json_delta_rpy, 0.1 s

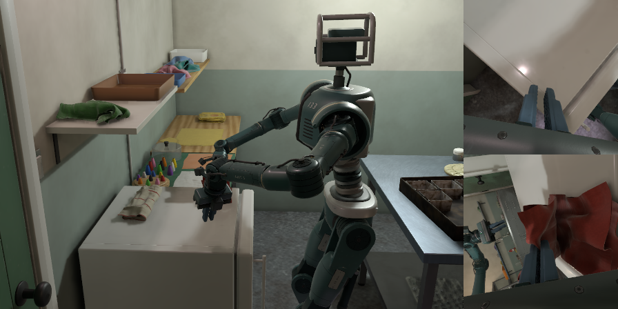R 476 -170 70, 4 92 -38, -1 -38 -92, 2. L 459 256 113, 21 -35 -91, -86 -50 0, 11. Base. Camera 291 1581 773, 6 -95 -32, -100 -7 0

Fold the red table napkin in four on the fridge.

{"right": {"position": {"x": 0.1, "y": -3.9, "z": -3.9}, "rotation": {"roll": 1.7, "pitch": 0.0, "yaw": 0.0}, "grip": 0.00}}
